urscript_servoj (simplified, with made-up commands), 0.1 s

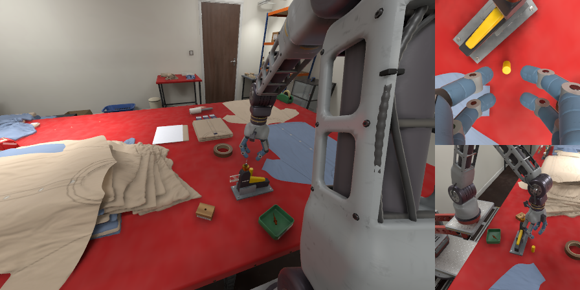R joints 15 19 112 0 49 -66, 773 -127 137, 0 0 -100, 63 77 0, 31, tips 18 -24 147, 18 23 146, -18 23 146, -18 -23 147. Torso joints 336. Base. Camera 321 165 527, 80 -23 -55, -28 -96 0
servoj([0.2654, 0.3292, 1.9563, -0.0020, 0.8586, -1.1493])
rq_move(193)
set_thumb([0.018, -0.024, 0.147])
set_index([0.018, 0.023, 0.146])
set_middle([-0.018, 0.023, 0.146])
set_ring([-0.018, -0.023, 0.147])
set_torso([0.336])
set_base([0.000, 0.000, 0.0000])

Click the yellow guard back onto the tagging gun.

servoj([0.2737, 0.3873, 1.9409, -0.0028, 0.8155, -1.3141])
rq_move(192)
set_thumb([0.018, -0.025, 0.147])
set_index([0.018, 0.023, 0.147])
set_ring([-0.018, -0.023, 0.146])
set_base([0.000, 0.000, -0.0004])
